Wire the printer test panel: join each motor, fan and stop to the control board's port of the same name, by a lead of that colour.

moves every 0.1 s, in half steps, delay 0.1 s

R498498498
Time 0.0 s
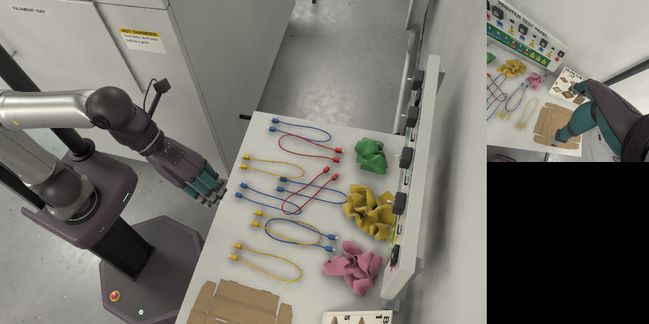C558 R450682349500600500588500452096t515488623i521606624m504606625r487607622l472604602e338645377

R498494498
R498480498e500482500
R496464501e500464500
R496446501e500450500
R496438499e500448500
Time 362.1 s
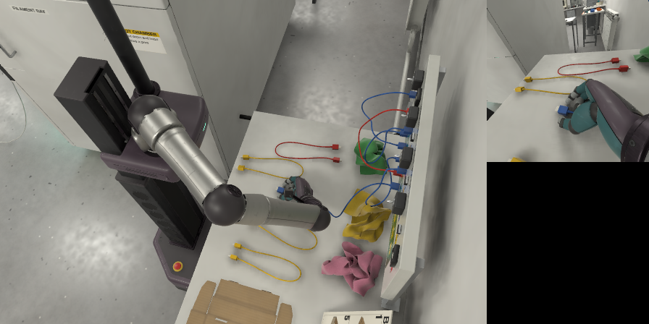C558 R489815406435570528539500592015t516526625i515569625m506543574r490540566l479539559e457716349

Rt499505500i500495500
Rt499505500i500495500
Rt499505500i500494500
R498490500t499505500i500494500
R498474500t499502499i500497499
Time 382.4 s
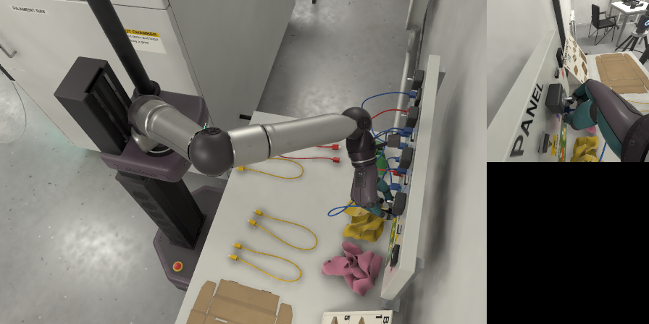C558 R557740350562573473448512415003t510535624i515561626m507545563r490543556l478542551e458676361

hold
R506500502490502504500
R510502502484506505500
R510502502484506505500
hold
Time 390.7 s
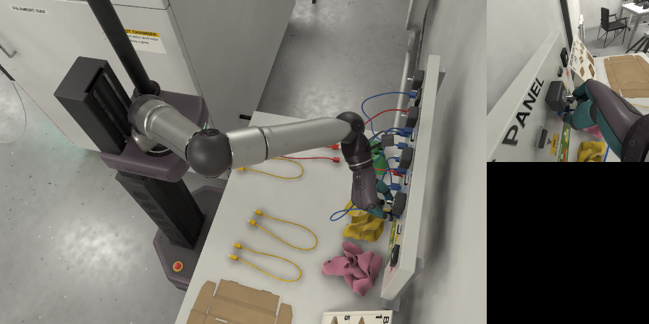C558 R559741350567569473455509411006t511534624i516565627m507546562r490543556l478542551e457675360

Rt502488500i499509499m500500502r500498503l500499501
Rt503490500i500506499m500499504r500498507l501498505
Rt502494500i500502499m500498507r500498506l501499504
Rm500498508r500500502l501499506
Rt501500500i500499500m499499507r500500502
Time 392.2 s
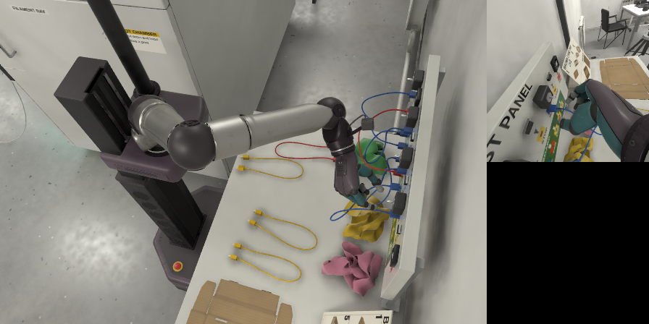C558 R544733361568569475458508410019t515523624i515571625m506543574r490540566l478539559e448664361

R404502624500490504500e487466521
R414526628498490504500e515484527
R426548629498492504500
R440570625498492504500
R453588620500492502500
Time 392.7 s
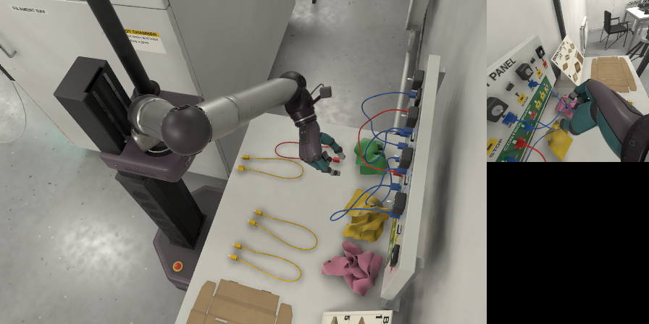C558 R527739388568570478464506407019t515523624i515571625m506543574r490540566l478539559e451661367

R465604615500492502500
R475614607498494502500e609582559
R483622601e611594571
R492626596496496502500e602584595
R496628590e591586606
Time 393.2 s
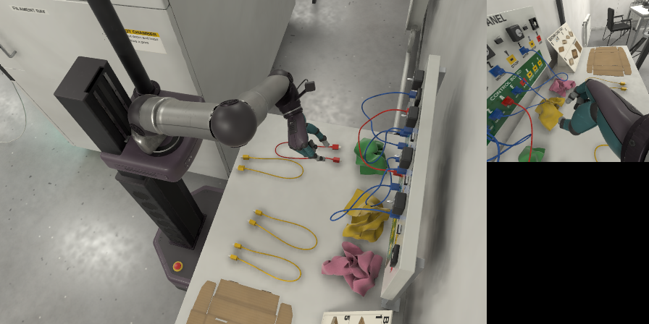C558 R522764412568571480468504405019t515523624i515571625m506543574r490540566l478539559e474677381

R500630588496496502500e579596604
R504632584
R506630580496496502500
R509618570
R507604558496498500500
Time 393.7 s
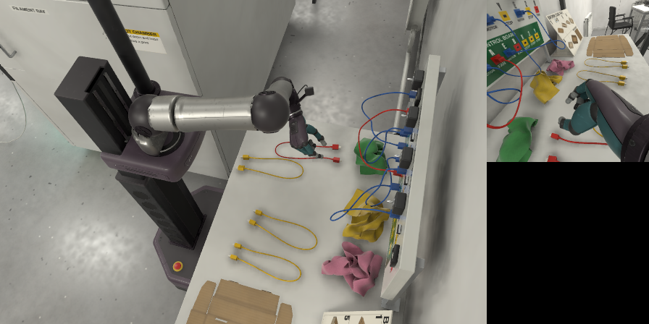C558 R524792430568571479470501405019t515523624i515571625m506543574r490540566l478539559e489700403

R506586542
R505570528
R503544516
R502524506
hold
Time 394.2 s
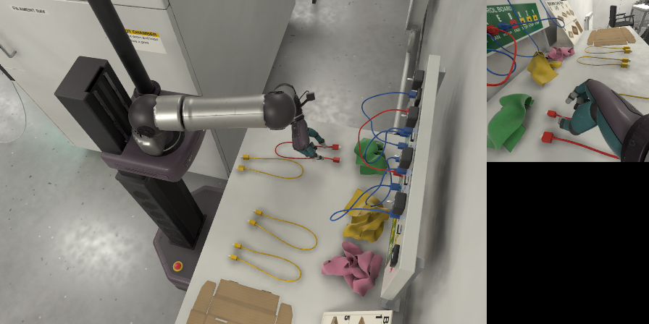C558 R525806437568570479470500405019t515523624i515571625m506543574r490540566l478539559e491712412

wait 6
R498498498
hold
hold
R520504491500496500500i500498500
R543512484500494500500t500505500i500494499
R553516478500494500500t500503500i500496500e501510488
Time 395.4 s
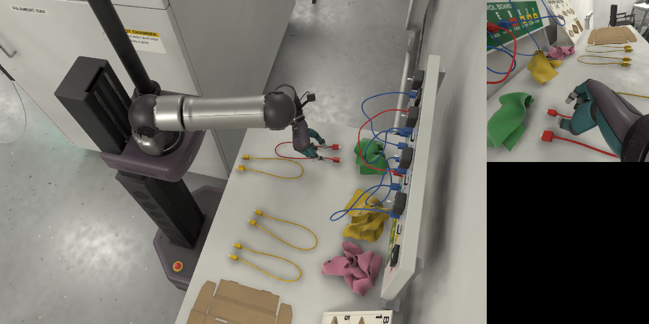C558 R527807436568571480471500404018t515523624i515570625m506543574r490540566l478539559e491712412

R545520482500494500500t501506499i501493499r500500499e500514492
R527524489t500499500i500501500r500500501
R510526494t500506499i500494499m500501499r500500499l501500499
R502524500t500498501i499502501m500501501r500500501l501500500
R498520500
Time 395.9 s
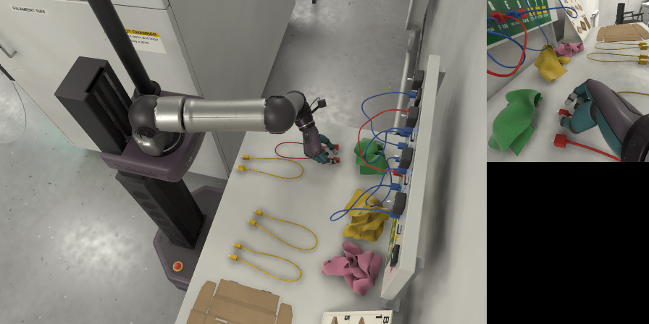C558 R535812433568571482474500403009t515529623i516564625m506544573r490540565l479539559e491716411

Rm500500501l500500501
hold
hold
Rt500506500i500493500
hold
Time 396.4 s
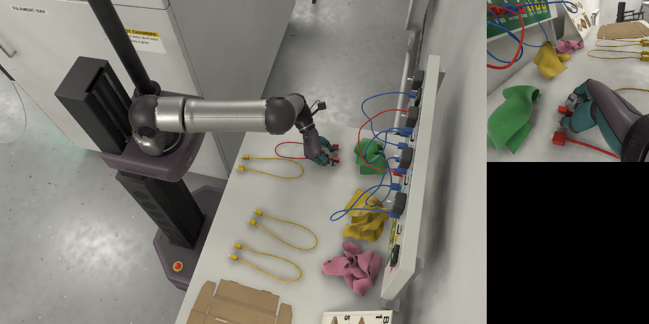C558 R535814433568571482475500403012t515528625i515566626m506544574r490540566l479539560e491717412

Rt500506500i501493500
Rt500505500i501493500
Rt500504500i501493500
Rt500505500
Rt500508497i501490496m500500499r500500499l500500499
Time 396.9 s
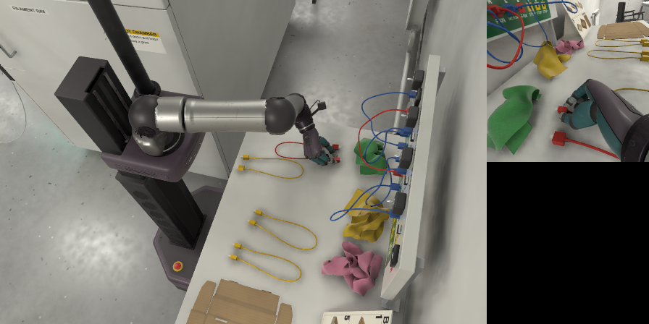C558 R535814433568571482474500403002t515534625i516557627m506544574r490540566l479539560e491717412

Rt501516494i503483493m500500497r500500497l500500497
Rt502523490i504477489l501500497
Rm500500497r500500497
Ri503477490m500500497r500500497l501501498
Rt504522492m500500497l500500498
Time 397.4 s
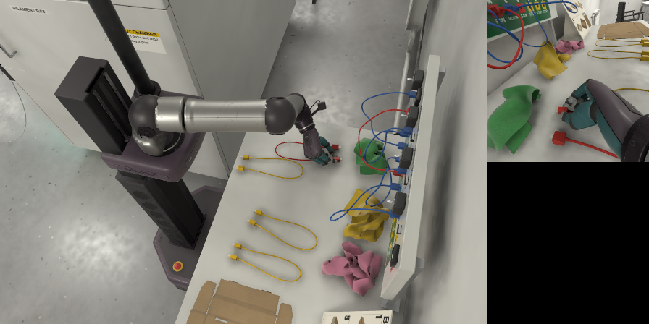C558 R535814433568571482474500403000t514535624i518556626m506544570r490540562l479540556e491717412

Rm500500497r500500497l500500498
R498484498m500500497r500500497l500500498
R498468498
R498440498t505522492m500500497r500501497l500501498
R498424500
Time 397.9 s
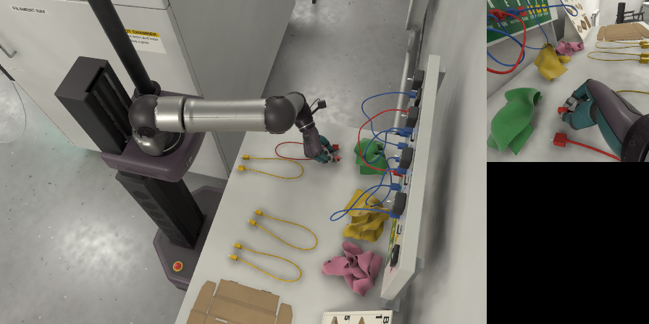C558 R535810433568571482475500403000t514535624i517556626m506544566r490540559l479540553e491713411

R498436500
Rm500501498r500501499l500501499
hold
hold
Rt505523491r499501499l500500499
R496492500
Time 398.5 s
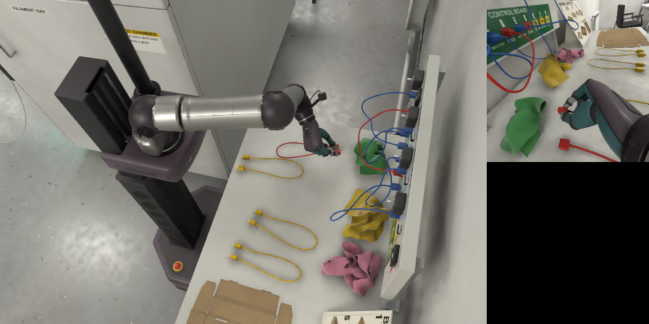C558 R535802433568571482474500403000t514535624i517556626m506545563r490542557l478542552e490707409

R494464500504500502500
R490430498510502506500e490448462
R478394493516504511500e479418437
R463370486521504515500e465400422
R447362478525506517500e450390408
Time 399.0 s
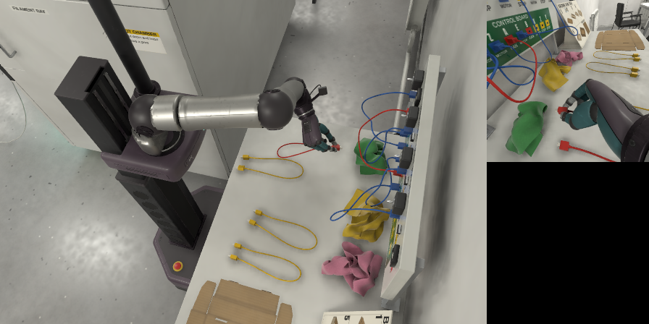C558 R532790433565574485473505404000t515535624i517556626m506545563r490542556l478541551e487695400

R435362467529508517500e433392397
R426372451531510517500e415400384
R421384434533512515500e395408375
R418398414535512514500t506523491r500501500e374422366
R418412400536514512500e354438361
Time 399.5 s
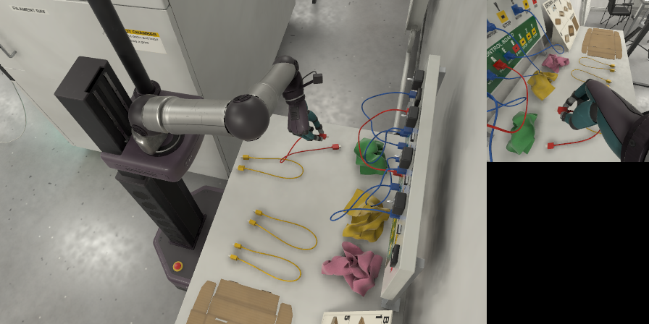C558 R518762424555584499465522409000t515535624i517556626m506545563r490542556l478541551e468673375

R421432384538516510500e334460360
R424452372540518506500e316484366
R430476363542518502500e301512373
R438496355542518498500e297538389
R453516352542520494500e304564407
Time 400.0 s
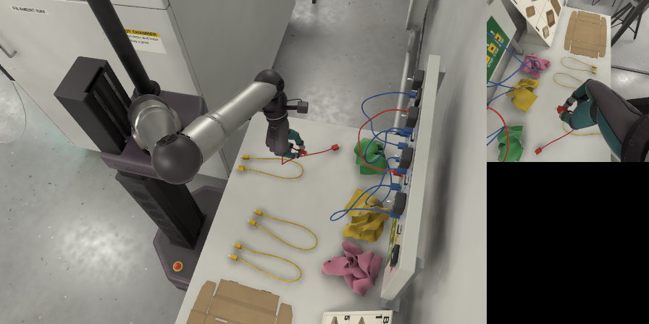C558 R500751396552583520453547426000t517535624i517556626m506545563r490543556l478541551e428671346

R467532350542520492500e319584428
R489546353543520488500e344602443
R508554356543520484500
R534558363543520480500t502522491
R556558370543518478500
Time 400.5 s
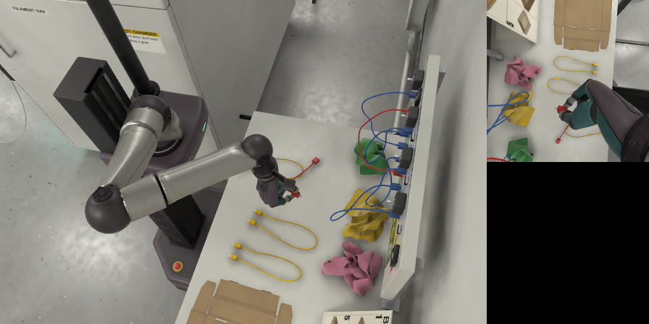C558 R498759368562570536449570450000t517535624i517556626m506545563r490543556l478541551e397692334

R581556386541516476500
R601550400541514474500
R618542423539514472500e556620493
R631532446539512470500
R639522484537512470500
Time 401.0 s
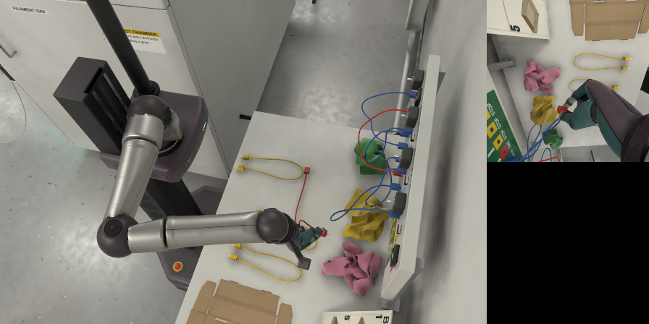C558 R519769345577544546460590481000t517535624i517556626m506545563r490543556l478541551e403718331

R641512520537510470500
R631502562535508470500
R614494591531506471500
R589488604525504477500
R567486603517502483500
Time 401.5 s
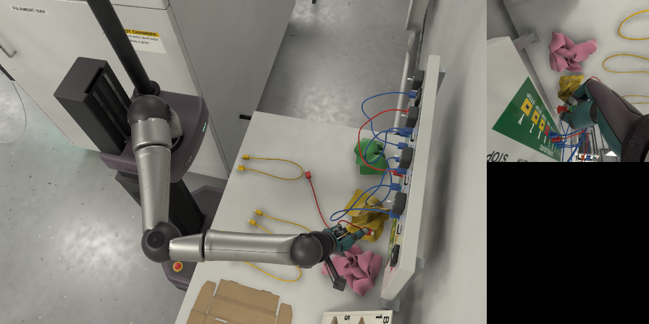C558 R549770355586511549482598510000t517535624i517556626m506545563r490543556l478541551e420734335

R548486594t500522491i504476489
R534490582
R522494555
hold
hold
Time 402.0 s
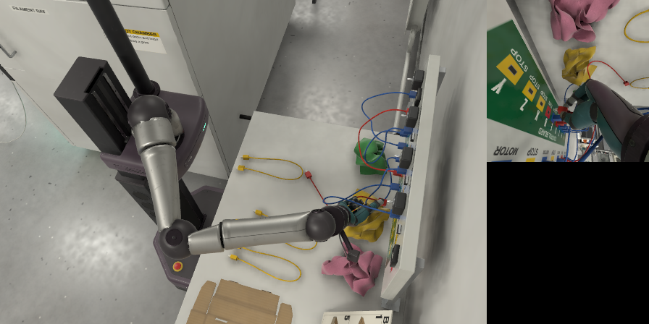C558 R557768369587505549486598514000t515535624i516556626m506545563r490543556l478541551e426735337

hold
hold
hold
R498498502
R498498504
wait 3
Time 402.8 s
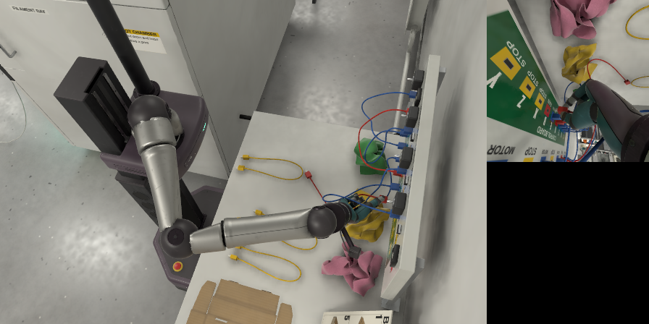C558 R557768370587505549486598514000t515535624i516556626m506545563r490543556l478541551e426735337

R504498502494504496500
R508496502486506493500
R512496503480508491500
R512496501480508493500
R514496499486506495500
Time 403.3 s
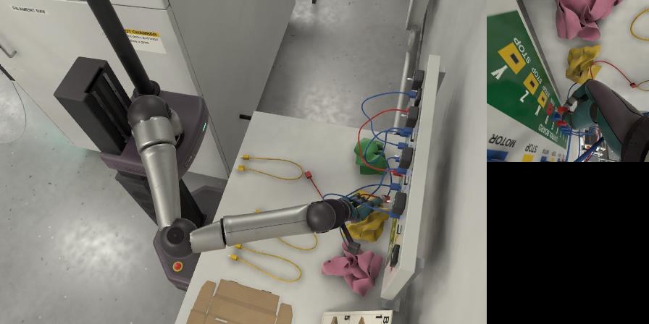C558 R559768370589506545491599505000t515535624i516556626m506545563r490543556l478541551e427731336

R516496497
R516498497
R512500499
R506498500
hold
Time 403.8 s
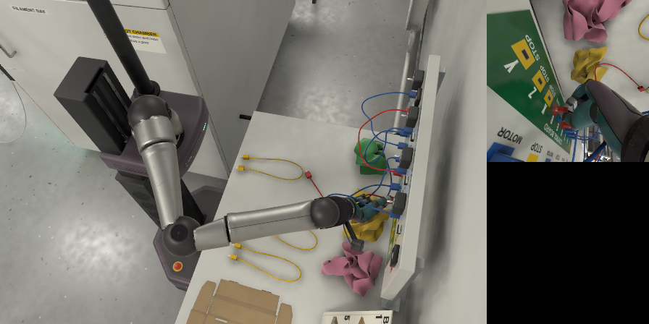C558 R562767369590507544491600502000t515535624i516556626m506545563r490543556l478541551e429730337

hold
hold
Rt504522491
hold
hold
R502496502498500504500
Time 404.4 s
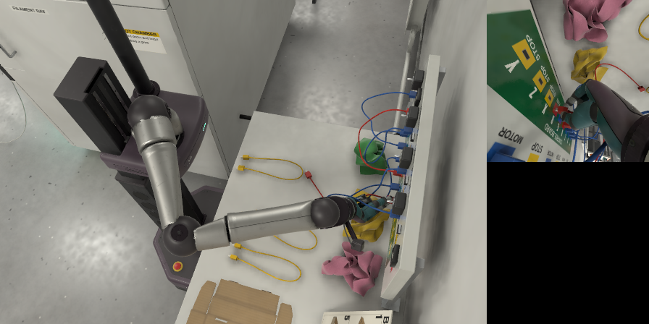C558 R562767369590507544491600502000t515535624i516556626m506545563r490543556l478541551e429730337

R504494502494500508500
R504492502491500512500
R502492500491500512500
R502496498498500504500
R502500496504500494500
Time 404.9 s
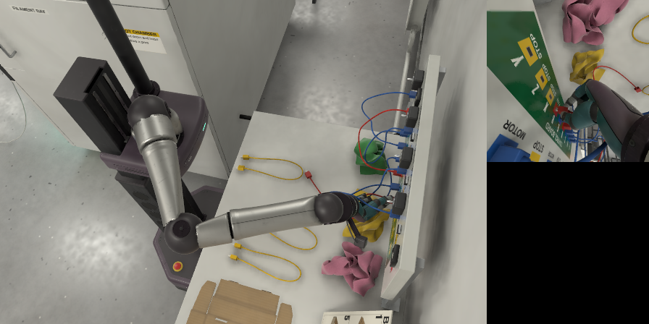C558 R562767369589514543485599498000t515536624i516556626m506545563r490543556l478541551e432725337

R502502496511500484500
R502504498513500479500
R504504502515500481500
R504500504513502489500
R504496502504502500500
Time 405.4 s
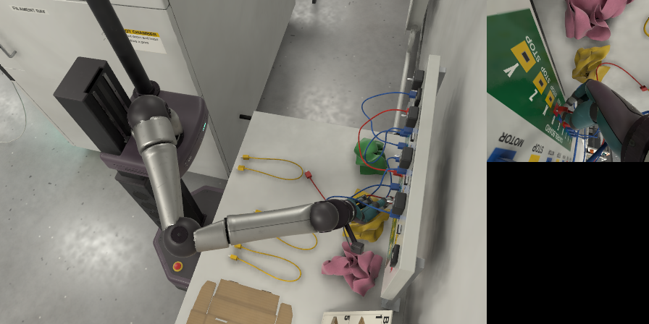C558 R562768368590501544496600507000t515536624i516556626m506545563r490543556l478541551e428735337

R504492502496500510500
R504490502491500512500
R504492500492500508500
hold
hold
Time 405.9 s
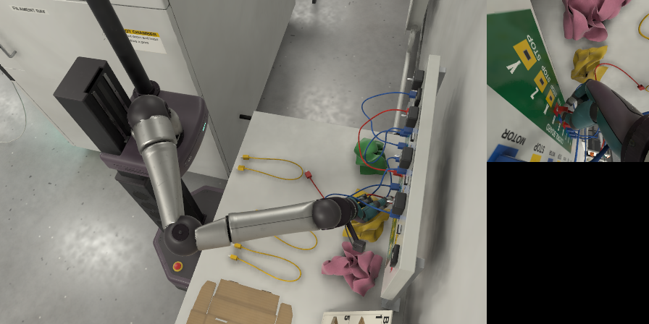C558 R562767368590508544490599503000t515536624i516556626m506545563r490543556l478541551e430730337

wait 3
R506496500
R510494498
R512494499
R514494497
R516494497500500500500
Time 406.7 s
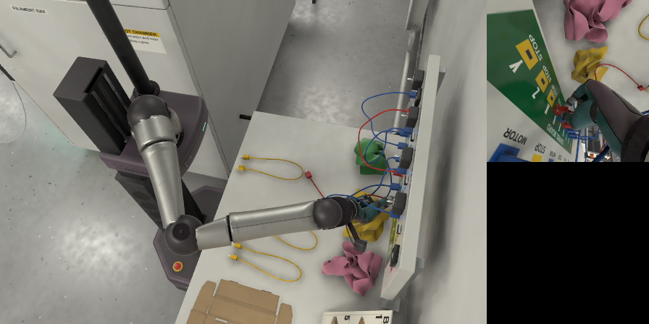C558 R563767368590508544490599503000t514536624i516557626m506545563r490543556l478541551e431730337

R514494497t505521492
R512492499
R510494500500502500500
R506496502500502498500
R502498504498502494500
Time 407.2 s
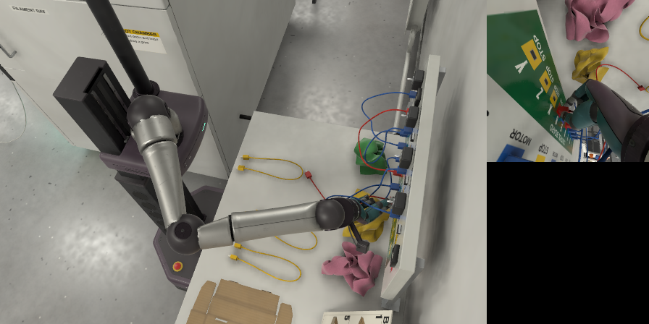C558 R564767368589509544489599503000t514536623i516557626m506545563r490543556l478541551e432729337

R500500504
hold
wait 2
R498498502
hold
hold
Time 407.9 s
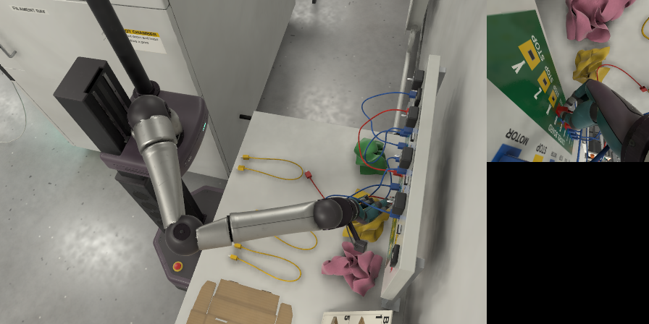C558 R563767368590507544491600502000t515536624i516556626m506545563r490543556l478541551e431730337

hold
R498498502
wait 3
Rt503516495i503483493
Rt501505499i501495499
Rt500499500i500501500
Rt500497500i500503500
Rt500495499i499506499m500500501
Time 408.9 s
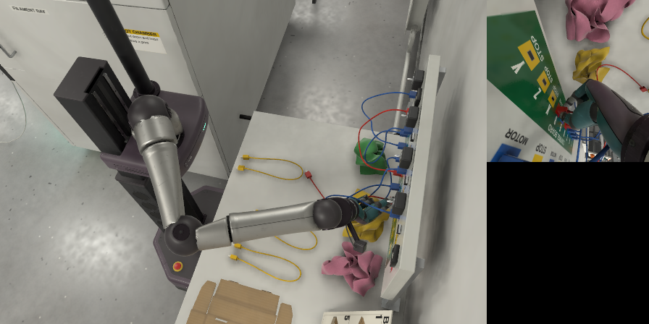C558 R563767368590507543492600502003t515533624i516559626m506545563r490543556l478541551e430730337

Rt500489500i499512499m500500502r500500503l500499501
Rt500493500i499509499m500499507r500499504l501498505
Rt500497501i500504500m500499504r501496505l501499504
Rt500501500m500499506r500498506l501499503
Rm500500505r500500504l501499505
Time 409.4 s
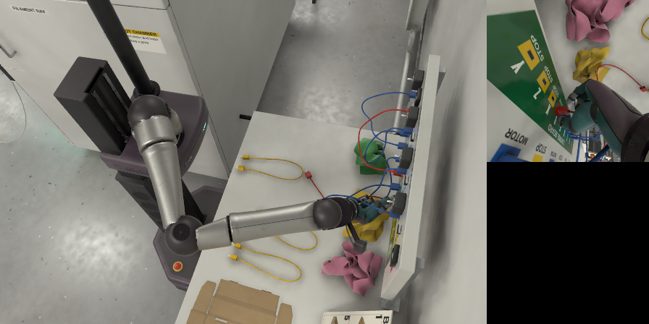C558 R563767368590507544492600502015t515526625i515568626m506544569r490540562l478540555e431730337

R496498498m500500505r500501503
R489498483r500500502l500500503
R477498467m500500502
R460502448
R445506433
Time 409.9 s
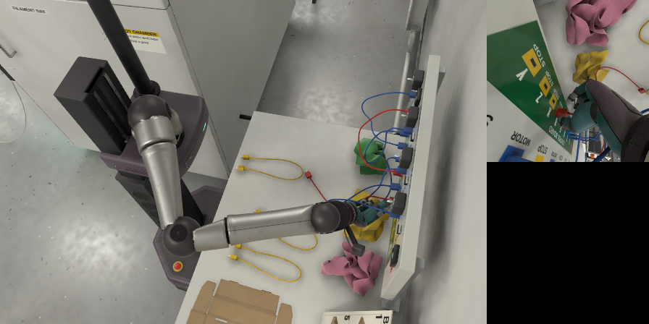C558 R559768362590507543492600502014t515526624i515568626m506543574r490540566l479539559e427731336

R428510419
R416510408
R400506407
R385502419
R370494446
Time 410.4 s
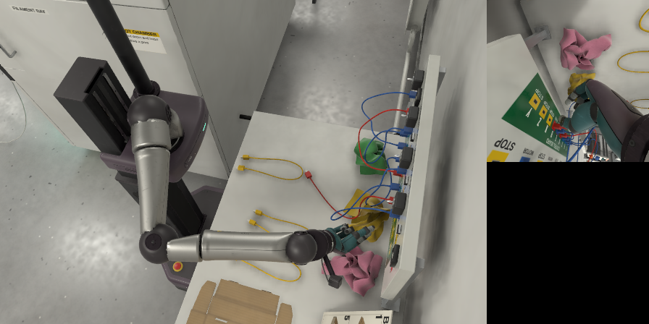C558 R541769344590507543492600502014t515526624i515568626m506543574r490540566l479539559e408735334

R365490476498496500500
R377488509488484503500
R397486531476470505500
R416484548464460506500
R427482561458456504500
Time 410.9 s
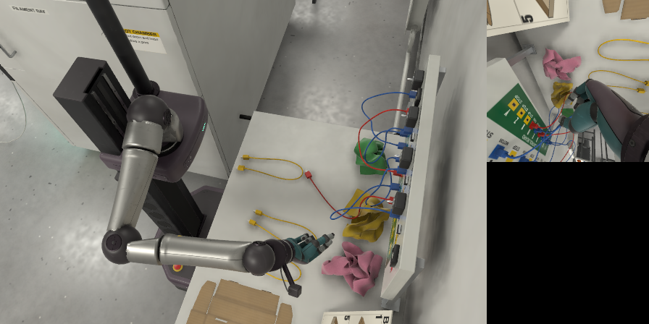C558 R516767345583514554490599489014t515526624i515568626m506543574r490540566l479539559e387732335

R437480571454456502500
R446482580452456500500e474456499
R454484586450454496500
R462490592448454494500
R468494595444454490500
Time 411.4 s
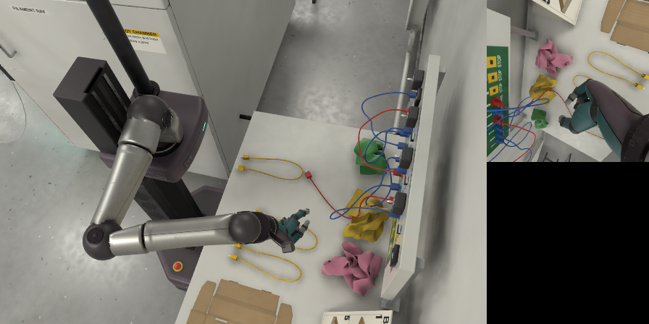C558 R504765362562536569501588453014t515526624i515568626m506543574r490540566l479539559e381722334

R472498597445452486500
R474502599445452482500
R476506599445450478500
R476510599445448476500
R476514597447446472500
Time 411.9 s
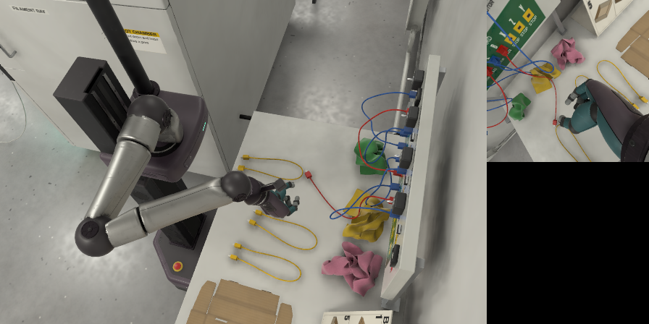C558 R497767383544559568534559427014t515526624i515568626m506543574r490540566l479539559e382714334

R476518595451444470500e506526498
R474522591455442468500e500540500
R474524587459440468500e498544502
R474526583463436466500e496530504
R474530579469434467500e494522504
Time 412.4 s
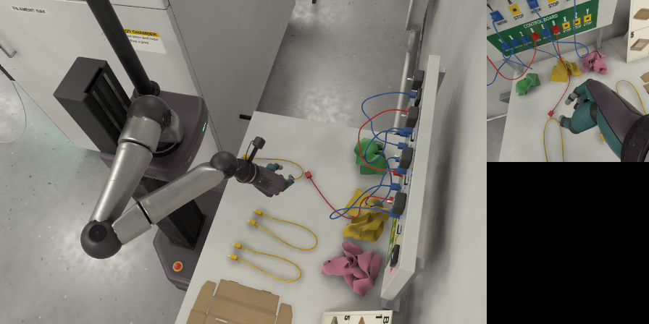C558 R492772402530572562575522438014t515526624i515568626m506543574r490540566l479539559e383720334

R473532575475432467500e496504502
R473534571481428467500e510478496
R473536567485426471500
R475540561491426478500
R477540557497424488500
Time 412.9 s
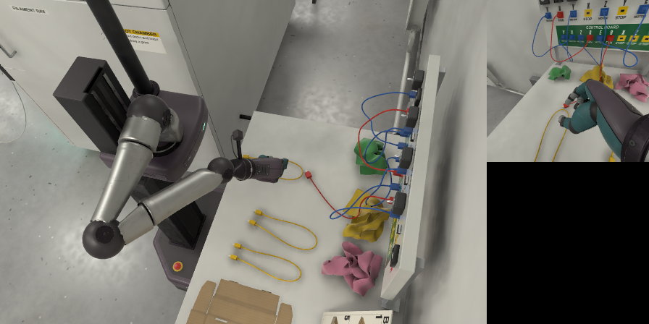C558 R485780418513577563599495485014t515526624i515568626m506543574r490540566l479539559e389714332

R480540553500424498500
R482538551500424504500
R482536547502426508500
R480534547502426508500
R480534545502426510500
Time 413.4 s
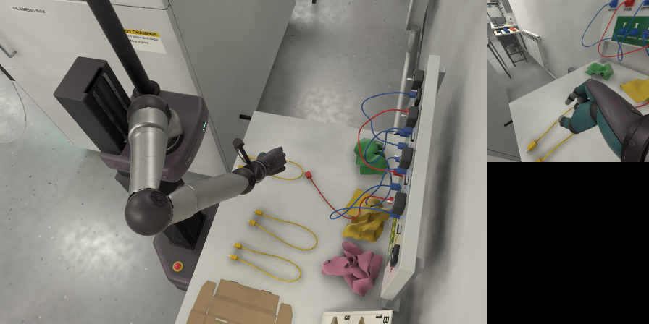C558 R479789430472576559589497546014t515526624i515568626m506543574r490540566l479539559e430687339

R478536545502426508500
R478536541500428508500
R478536539502430508500
R480534535502432506500e614516595
R481536531502436506500
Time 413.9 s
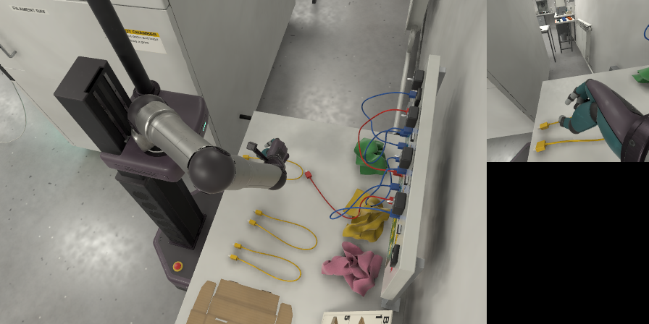C558 R474797437444573539557500582014t515526624i515568626m506543574r490540566l479539559e461685359

R483536527502440504500
R483536523502444504500
R485534517500448502500
R489532514500456500500
R492522508500470500500
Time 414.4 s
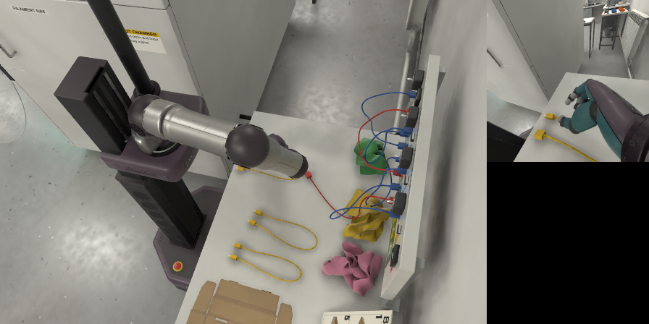C558 R470804441431571514519500598014t515526624i515568626m506543574r490540566l479539559e477692376

R496512504500484500500
R496504500
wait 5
R498500498
hold
hold
hold
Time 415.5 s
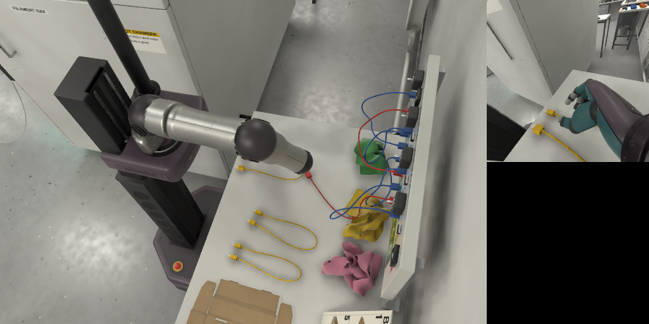C558 R470806441430571509512500599014t515526624i515568626m506543574r490540566l479539559e479694378

R472506501
R446514504500498500500
R434520505
R446522504
R466524502
